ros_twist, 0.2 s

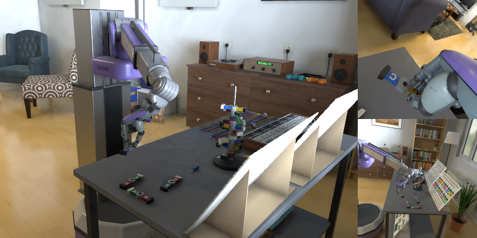R 490 -394 96, 3 -10 -99, -91 -40 1, 8, tips 15 36 122, 24 60 122, 6 58 123, -8 28 64, -17 31 56. Base. Camera 1260 -1090 525, -60 74 -31, 77 63 3

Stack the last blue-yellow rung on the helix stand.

twist: {linear: {x: 0.127, y: 0.125, z: 0.165}, angular: {x: 0.00, y: 0.02, z: 1.12}}
gripper: {position: 0.000}
thumb: {thumb_x: 0.000, thumb_y: 0.000, thumb_z: 0.000}
index: {index_x: 0.000, index_y: 0.000, index_z: 0.000}
middle: {middle_x: 0.000, middle_y: 0.000, middle_z: 0.000}
ring: {ring_x: 0.000, ring_y: 0.000, ring_z: 0.000}
little: {little_x: 0.000, little_y: 0.000, little_z: 0.000}
cmd_vel: {linear: {x: 0.000, y: 0.000}, angular: {z: 0.00}}
